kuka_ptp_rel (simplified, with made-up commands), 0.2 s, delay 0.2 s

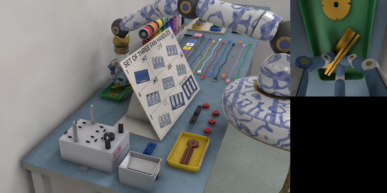R joints 10 74 3 46 -4 60 26, 683 -98 25, -1 -1 -100, 84 -54 0, 6, tips 0 -15 146, 5 7 143, -6 7 143. Torso joints 589. Base. Camera 71 1105 714, 34 -80 -49, -92 -39 0

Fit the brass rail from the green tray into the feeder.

PTP_REL {A1 -0.10, A2 -2.62, A3 -0.29, A4 0.87, A5 0.43, A6 1.77, A7 1.46}
GRIP(0.0)
SET_index({index_x 0.4, index_y -1.1, index_z -0.6})
